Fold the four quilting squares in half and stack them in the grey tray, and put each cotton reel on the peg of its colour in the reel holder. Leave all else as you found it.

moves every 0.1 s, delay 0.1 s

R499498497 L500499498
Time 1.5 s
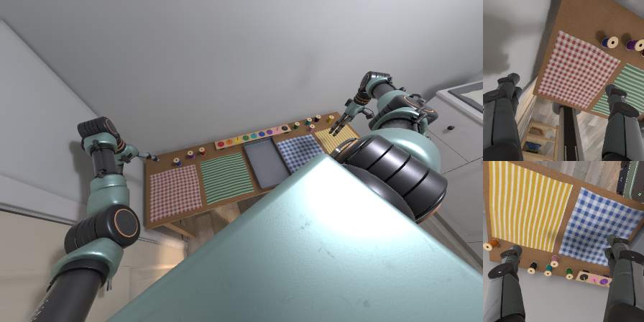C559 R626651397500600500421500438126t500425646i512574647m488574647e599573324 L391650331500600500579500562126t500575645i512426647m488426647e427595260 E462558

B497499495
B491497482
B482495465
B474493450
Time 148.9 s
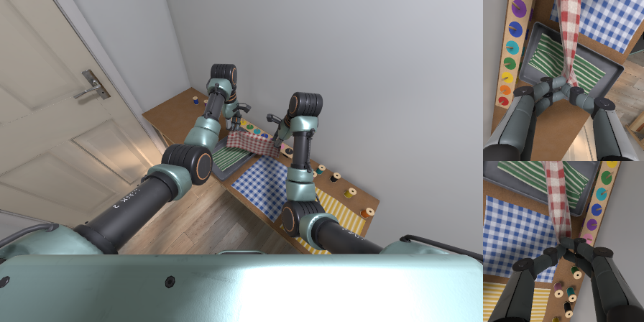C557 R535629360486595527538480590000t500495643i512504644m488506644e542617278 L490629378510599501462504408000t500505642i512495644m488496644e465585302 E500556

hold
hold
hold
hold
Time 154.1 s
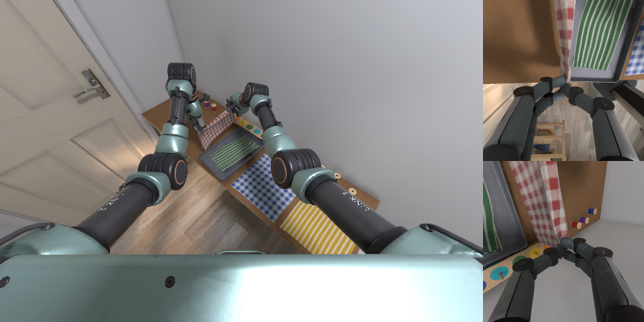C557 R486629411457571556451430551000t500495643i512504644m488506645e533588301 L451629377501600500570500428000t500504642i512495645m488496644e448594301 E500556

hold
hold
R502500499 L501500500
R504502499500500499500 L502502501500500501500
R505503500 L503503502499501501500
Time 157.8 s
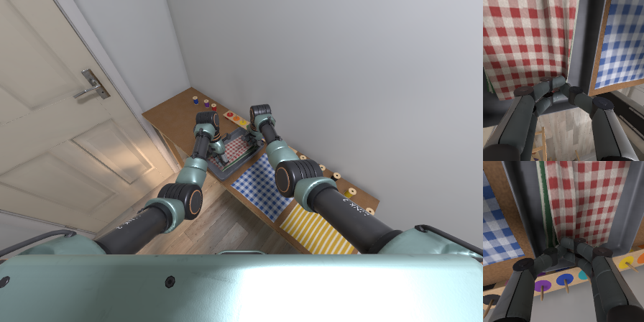C557 R513664386493598519433481572000t500496643i512504644m488506645e536595298 L477664353518596478566472430000t500504643i512495645m488496645e457609286 E500556

R503502495 L503501495499500499500
R503500496499500499500 L502500497
hold
L500499499
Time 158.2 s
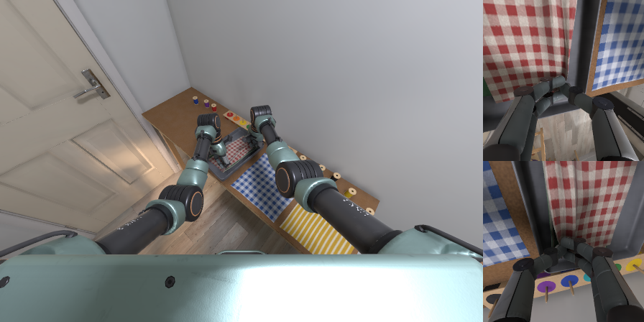C557 R514665384495599517432484572000t500496643i512504644m488506645e536596298 L478665351519595477565470430000t500503643i512495645m488496645e458610285 E500556

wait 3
Rm500485493
Rt500509495i500494497m500492496 L500498499t500491494i500509495m500507496
R500498499t500493501i500507501m500505500 Lt500507500i500495500m500493500
Rt500483503i500516502m500514502 L500498499t500518503i500485502m500484502
Rt500481503i500518502m500516502 L499498499t500520503i500483502m500483502
R500498498m500512501
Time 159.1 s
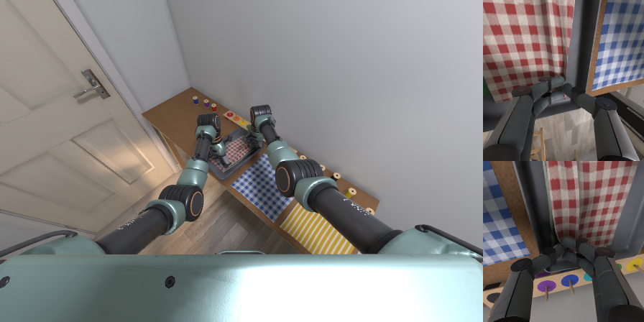C557 R514665384495599516432485572003t500490643i512510645m488510645e536595298 L478665351519595477565470430002t500510643i512490645m488490645e458610285 E500556

R500497498i500506500m500505500 L500498499t500506501i500495500m500495501
Rt500499500i500501500m500501500 Lt500501500
R500498499 L500498499t500499500
R500497499 L500497499
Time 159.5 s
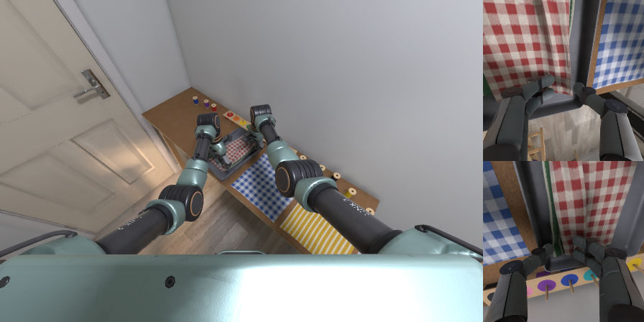C557 R514665384495599516432485572028t500477646i512522646m488522646e536595298 L478665351519595477565470430028t500524646i512478647m488478647e458610285 E500556

R499491500 L499491500
R498486500501500501500 L498486501501500501500
R497483501502500502500 L497483502
R497483501502500502500 L497483502501500501500
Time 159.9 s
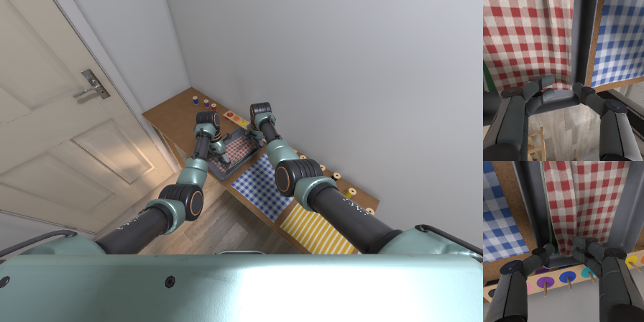C557 R514662385495598517433484572027t500477645i512522646m488522647e536595298 L478662352518596477565471430027t500523645i512479647m488478647e458609285 E500556

R497484502502500502500 L496484502502500501500
R496485503502500502500 L496485504503500501500
R494486505502500503500 L494486505505499502500
R493486507502500504500 L493487507506499503500
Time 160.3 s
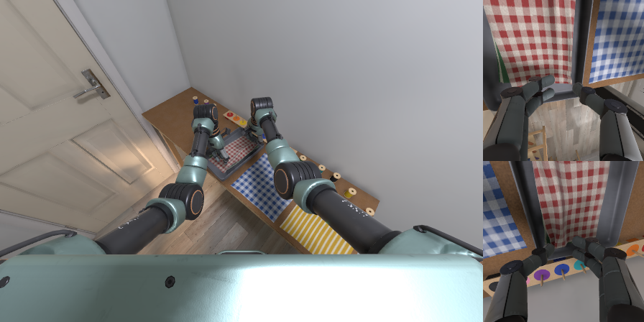C557 R512655386492598520433480572027t500477645i512522646m488522647e535596297 L476655354517597480566474429027t500523645i512479647m488478647e458609286 E500556

R493488508502499505500 L492489507505500504500
R492489509502499506500 L491489509504500504500
R492490508502499505500 L492491508503500504500
R493492507502499505500 L492492508503500504500
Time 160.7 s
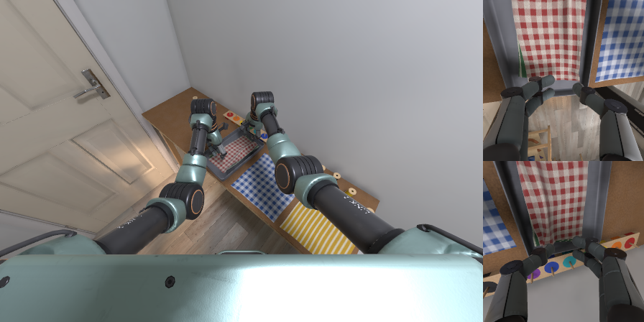C557 R508650391484596522434473570027t500477645i512522646m488522647e536593300 L472650358512599488568483428027t500523645i512479647m488478647e458608287 E500556

R494494506501500505500 L494494506503501503500
R495495504501500503500 L495495504503500503500
hold
hold
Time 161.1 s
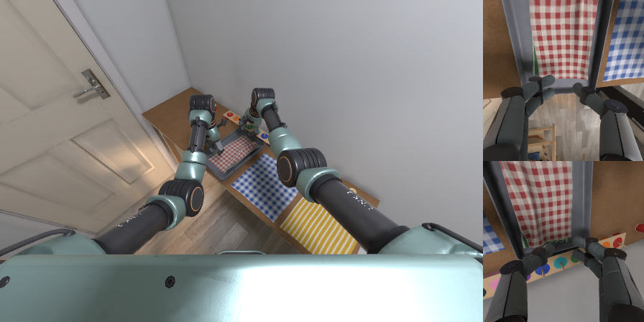C557 R505648394479595524436468569027t500477645i512522646m488522647e537589302 L469648361507599492568489427027t500523645i512479647m488478647e458607288 E500556

R500499498500500501500 L500499499
hold
hold
R504499496500502499500t500496500i500504500m500504500 L500500500500503500500t500504500i500496500m500496499
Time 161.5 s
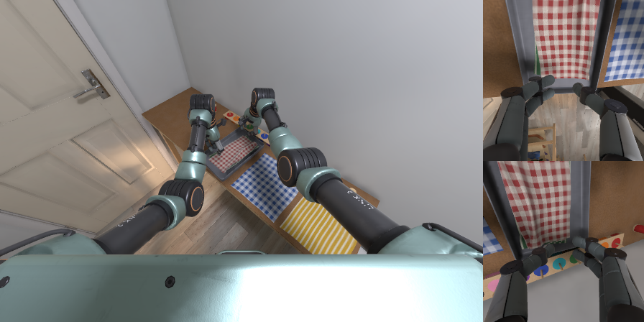C557 R505648394478594524436467569027t500477645i512522646m488522647e537589302 L469647361507599493568490428027t500523645i512479647m488478647e458607288 E500556

R507499494499504499500t500495500i500505500m500505500 L500501501501506500500t500505500i500494500m500495499
R508500492498506498500t500495500i500505500m500505500 L501501501501507501500t500505500i500495500m500495500
R510501491497509498500 L502502502501509501500
R512502489497511498500 L503501504501511501500
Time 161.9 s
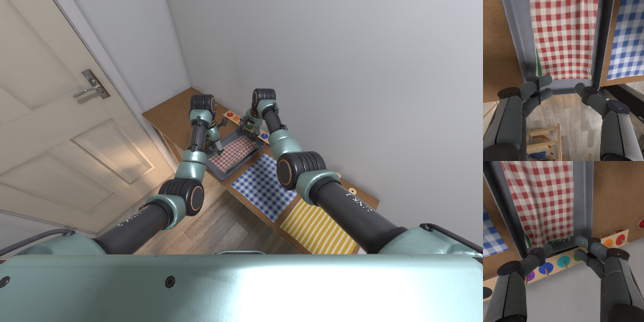C557 R507648393481595524439469573036t500473645i512526646m488526647e537591301 L469648362506600493563491423035t500527645i512474647m488475646e458607288 E500556

R514502488496512497500 L503501505501512501500
R514502487496513497500 L504502506502513500500
R515502486495514497500 L504503507502514500500
R515503484495515497500 L505503508502515501500
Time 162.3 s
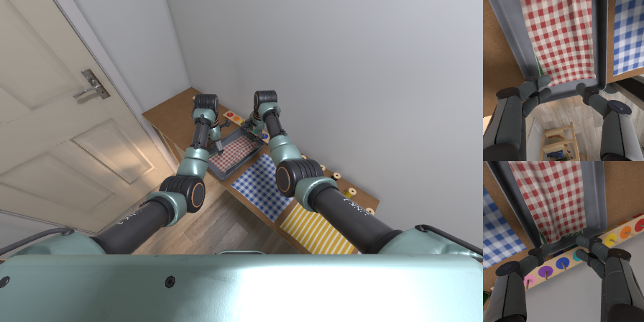C557 R513649388488597521452476584038t500472645i512527647m488527647e536596297 L470650364503600494548493413038t500528645i512473647m488473647e459605290 E500556

R515502484495516498500 L506502508502516501500
R514504483494516498500 L507503508502516500500
R514503483494516498500 L507503508502515500500
R513503484494515499500 L508503508502515500500
